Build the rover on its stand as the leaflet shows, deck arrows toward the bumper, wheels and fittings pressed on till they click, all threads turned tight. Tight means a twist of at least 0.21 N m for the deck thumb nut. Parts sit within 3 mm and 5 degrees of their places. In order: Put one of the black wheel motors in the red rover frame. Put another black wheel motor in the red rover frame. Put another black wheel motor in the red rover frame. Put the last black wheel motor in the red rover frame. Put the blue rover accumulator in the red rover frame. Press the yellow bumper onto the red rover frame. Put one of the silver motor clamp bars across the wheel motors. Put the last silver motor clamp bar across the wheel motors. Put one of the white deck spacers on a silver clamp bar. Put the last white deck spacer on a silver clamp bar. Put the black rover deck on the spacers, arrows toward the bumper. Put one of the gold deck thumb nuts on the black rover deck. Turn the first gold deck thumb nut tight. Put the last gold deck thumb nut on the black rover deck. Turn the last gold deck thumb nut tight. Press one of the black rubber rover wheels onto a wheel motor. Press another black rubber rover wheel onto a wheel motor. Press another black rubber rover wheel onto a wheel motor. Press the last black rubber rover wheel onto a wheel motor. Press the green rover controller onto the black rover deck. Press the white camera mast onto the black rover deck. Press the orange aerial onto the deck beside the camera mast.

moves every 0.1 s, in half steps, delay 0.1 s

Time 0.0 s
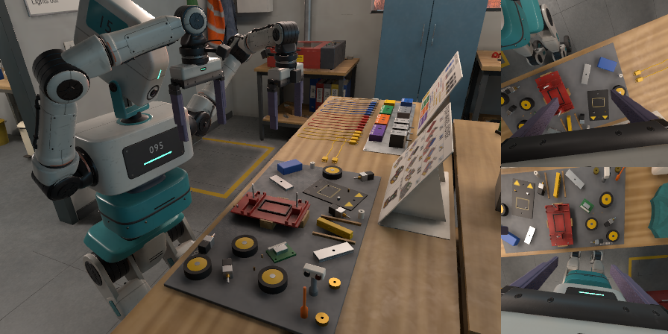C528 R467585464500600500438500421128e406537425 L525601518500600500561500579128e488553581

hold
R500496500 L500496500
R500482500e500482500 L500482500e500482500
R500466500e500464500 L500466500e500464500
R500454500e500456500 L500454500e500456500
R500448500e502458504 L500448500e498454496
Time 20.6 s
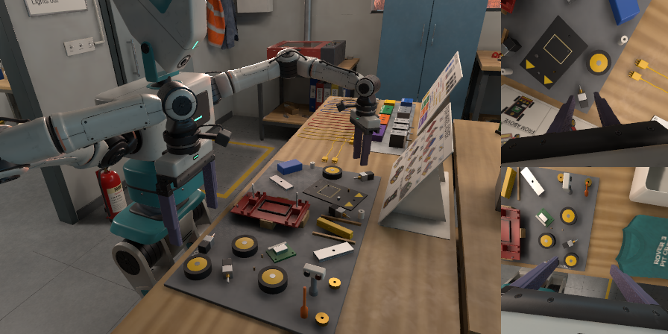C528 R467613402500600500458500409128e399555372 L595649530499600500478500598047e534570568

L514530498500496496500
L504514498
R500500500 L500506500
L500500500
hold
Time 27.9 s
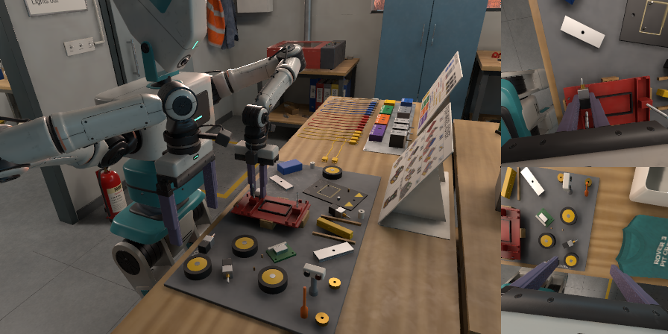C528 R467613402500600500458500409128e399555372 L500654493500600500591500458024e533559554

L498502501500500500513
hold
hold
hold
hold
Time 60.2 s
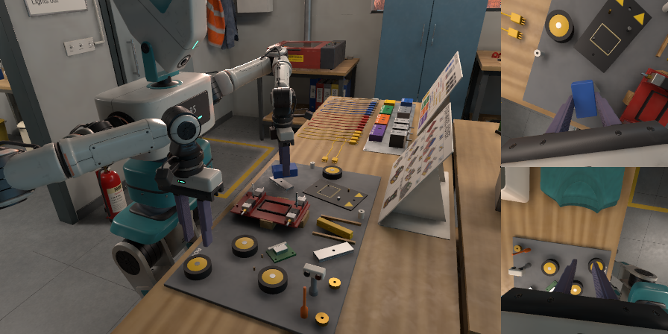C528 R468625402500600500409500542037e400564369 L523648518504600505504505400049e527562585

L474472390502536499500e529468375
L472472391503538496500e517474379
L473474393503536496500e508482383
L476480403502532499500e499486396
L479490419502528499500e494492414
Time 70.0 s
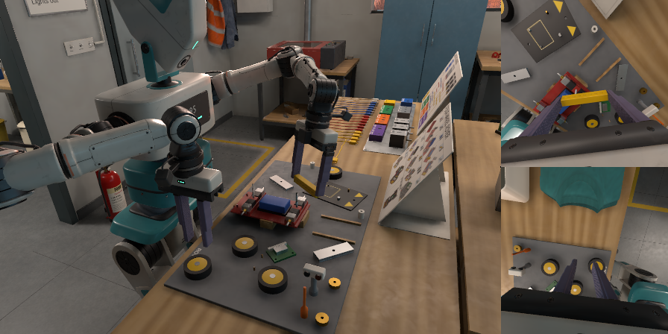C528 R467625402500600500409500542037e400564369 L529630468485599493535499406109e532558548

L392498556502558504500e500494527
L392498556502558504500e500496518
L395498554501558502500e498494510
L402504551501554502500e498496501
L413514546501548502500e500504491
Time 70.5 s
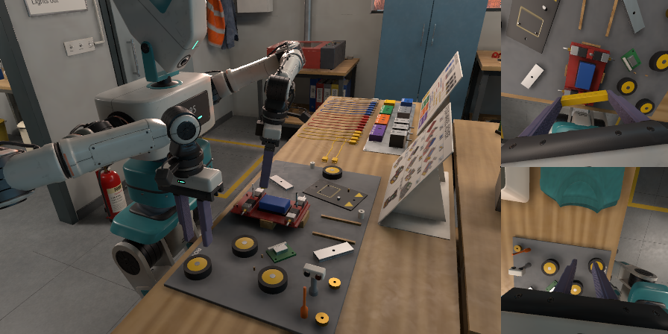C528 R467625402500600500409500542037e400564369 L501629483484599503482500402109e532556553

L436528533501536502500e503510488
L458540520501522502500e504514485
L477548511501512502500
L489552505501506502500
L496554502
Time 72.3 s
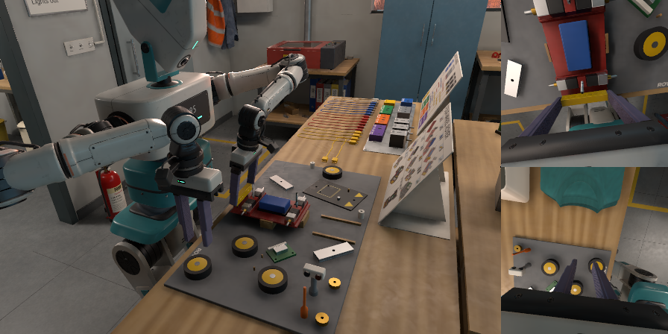C528 R467625402500600500409500542037e400564369 L487651490483598508458500409109e534566548

L500508500
L500508500
L500508500
hold
hold
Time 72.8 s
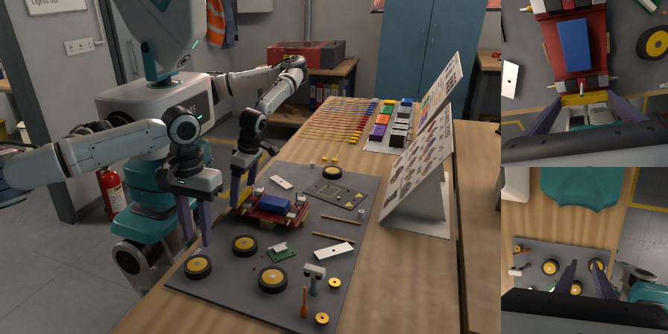C528 R467625402500600500409500542037e400564369 L487653490483598508458500409109e535567547

hold
L500506500
L500510500
L500512500
L500512500
L500516500
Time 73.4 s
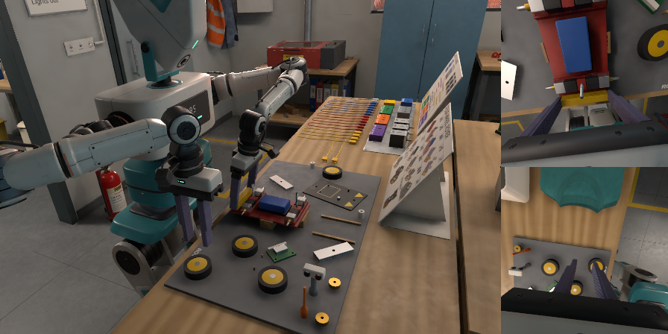C528 R467625402500600500409500542037e400564369 L487654490483598508458500409109e535568547

L500520500
hold
L502518499
hold
hold
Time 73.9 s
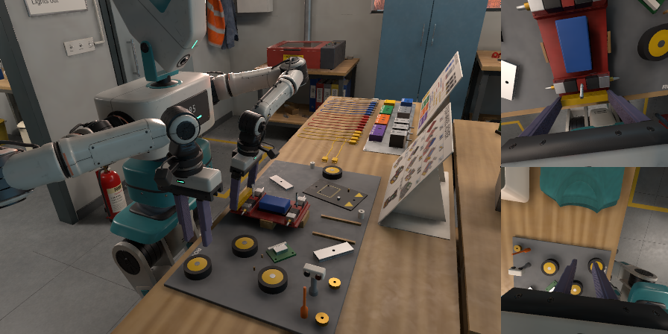C528 R467625402500600500409500542037e400564369 L487655490483598508458500409109e535568547

hold
L502512499
L502506499
L502502499
L502496499
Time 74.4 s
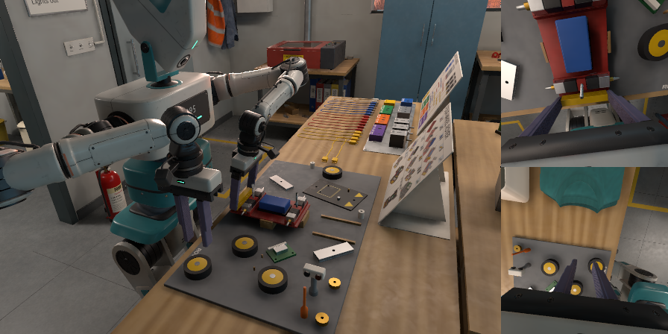C528 R467625402500600500409500542037e400564369 L487655490483598508458500409109e535569547

hold
hold
hold
L502498499
L502500499500500500513
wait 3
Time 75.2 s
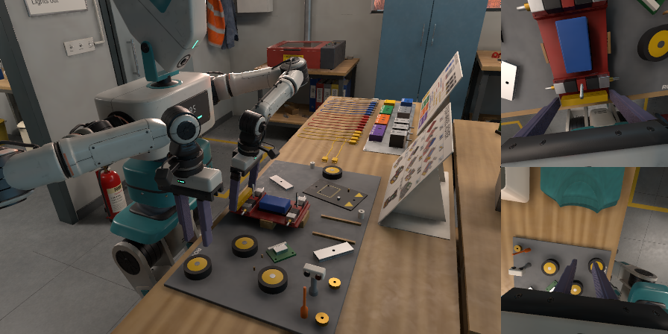C528 R468625402500600500409500542037e400564369 L487654490483598508458500409122e535568547

hold
hold
L498476501
L500446500500500500504e494468510
L503418501500498500500e490450520
L507408510500492500500
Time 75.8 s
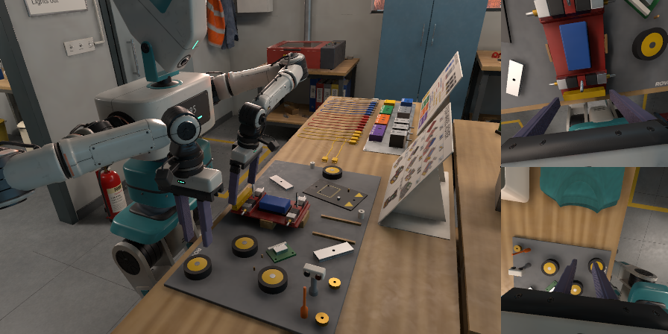C528 R467625402500600500409500542037e400564369 L488644490483598508458500409122e533562550

L529426533500474500500
L552456557501454502500
L563488572501444502500e484506625
L567510575502442499500e476516622
L568518572502440499500e468526615
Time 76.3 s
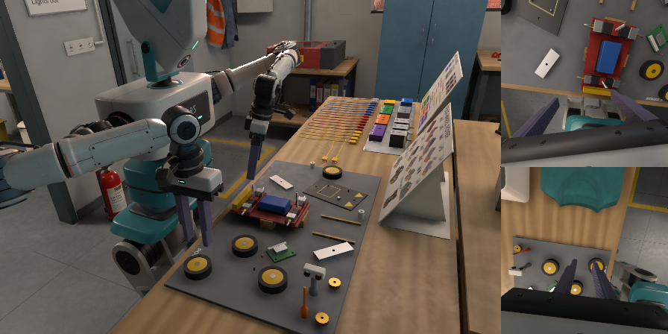C528 R468625402500600500409500542037e400564369 L501634505481598500498499400126e529560578

L568520572502440499500
L568524572501442497500
L563532567501446497500
L548544555502458499500
L533554537504472498500
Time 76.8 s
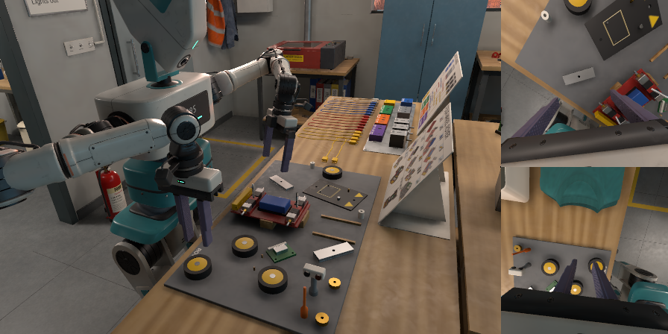C528 R467625402500600500409500542037e400564369 L517642523484598490548499412126e517571603

L519562517504486498500
L510562506502494499500
L504548503e503510501
L501532502e502500499
L500516500
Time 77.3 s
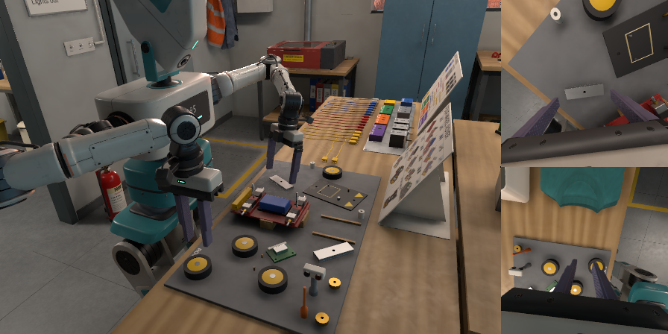C528 R467625402500600500409500542037e400564369 L520656526485598491554500416126e517575605

hold
hold
hold
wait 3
L502516499
L502532499
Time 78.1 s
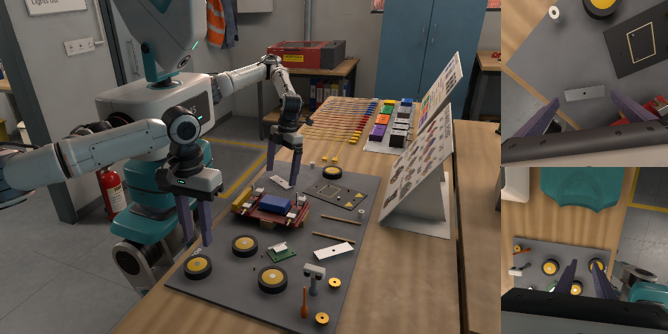C528 R467625402500600500409500542037e400564369 L520657526485598491554500416126e517575604

L502528499
L502516499
hold
hold
L501500502499500498460
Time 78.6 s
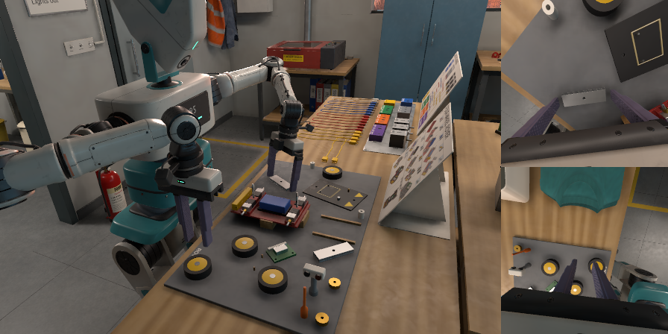C528 R467625402500600500409500542037e400564369 L521662525485598491554500416126e518577603

L501500502500500500460
L500500500500500500460
hold
L500500500500500500460
L500500500500500500460
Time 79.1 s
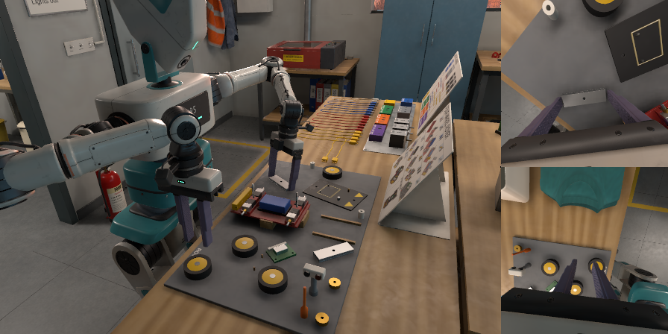C528 R467625402500600500409500542037e400565369 L521662526486599491554500416103e518577603

L500500500500500500490
L500500500500500500490
L500500500500500500490
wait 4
L500490500
L500478500
L498458496500502500500
L492440488500508500500
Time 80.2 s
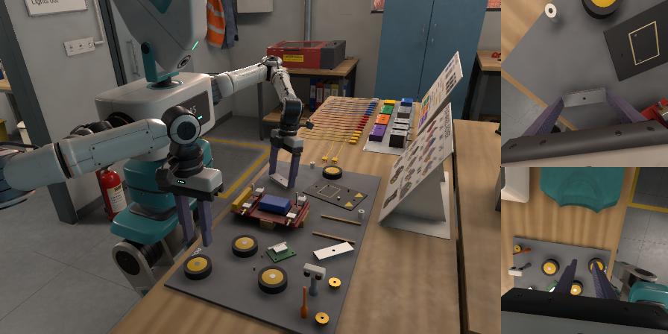C528 R468625402500600500409500542037e400565369 L521657525486599491554500416103e517576604

L476434463500526500500
L461434437500546500500e543458433
L451440421501556502500e551448407
L449444416501560502500e547450394
L448448414498562501500e536458385
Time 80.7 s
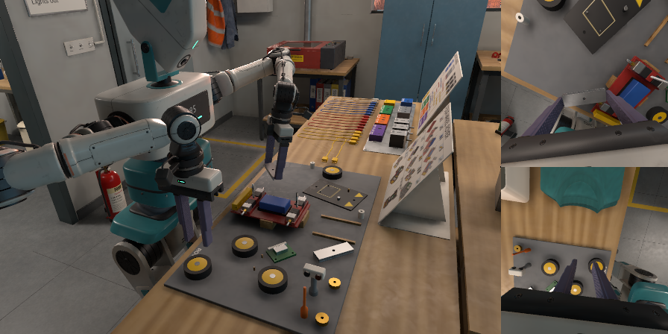C528 R468625402500600500409500542037e400564369 L510640509483599498514501401103e528564584

L448448414498562501500e526462383
L449450416498560501500e516466384
L452460423498554501500e506474391
L463490442498542501500e502494417
L478520464498528501500e504512443
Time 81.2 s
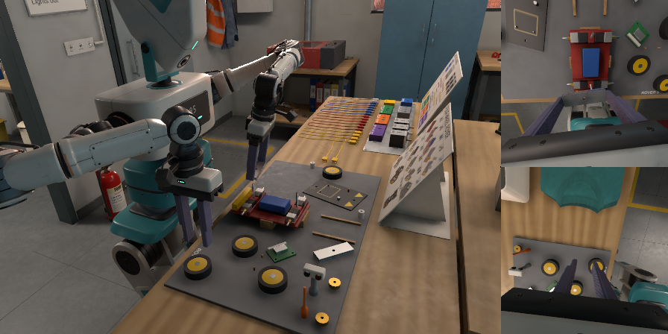C528 R467625402500600500409500542037e400564369 L498629488485599507462501407103e532557554

L491534482498512501500e505516473
L499532494
L500518500500500500500
L501506502
hold
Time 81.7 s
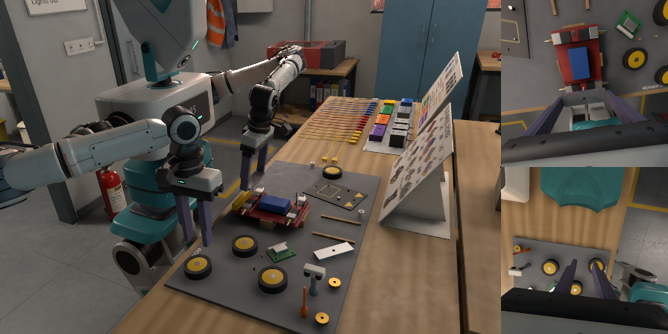C528 R467625402500600500409500542037e400564369 L496636485485599508457500410103e533560550

hold
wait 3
L500502500499500498500
L500506500
L500508500499500498500
L500508500
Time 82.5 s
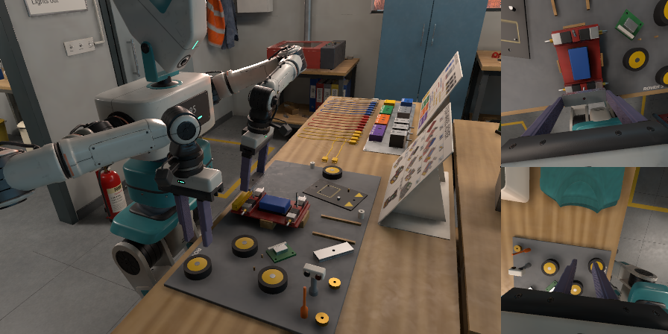C528 R467625402500600500409500542037e400564369 L496637485485599507457500410103e533560550

L500508500
L500508500
hold
L500502500
hold
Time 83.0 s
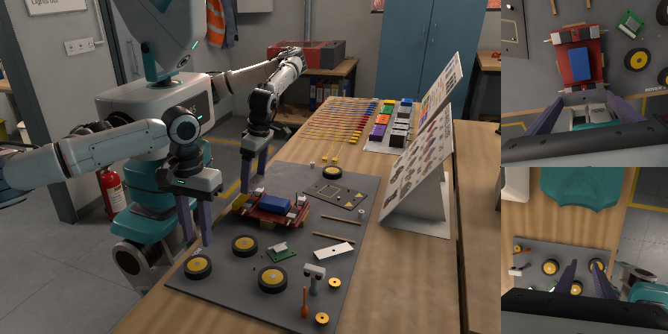C528 R467625402500600500409500542037e400564369 L496638485486599507457500410103e533561550

hold
hold
L500518500
L498538501
L498542501
L500536500e503510496
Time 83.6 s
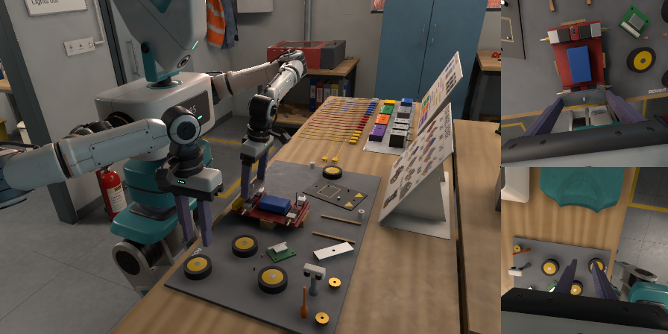C528 R468625402500600500409500542037e400564369 L496645486486599507457500410103e534564549

L502530499
L499524498
L500512500
L500508500
hold
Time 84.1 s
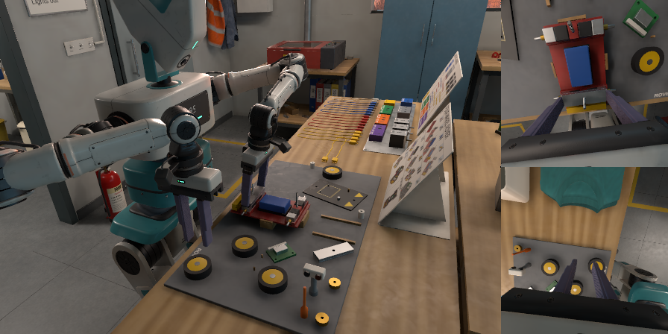C528 R467625402500600500409500542037e400564369 L496649485486599508457501410103e534565548

hold
L500504500
L498500501
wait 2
L500500500
L502500499
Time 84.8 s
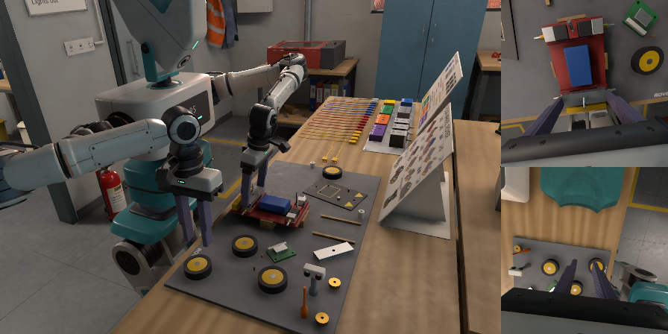C528 R467625402500600500409500542037e400564369 L496649485486599507457500410103e534565548

L504500498
hold
hold
L500502500
L500504500
L500504500
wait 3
L500502500
L500500500500500500513
hold
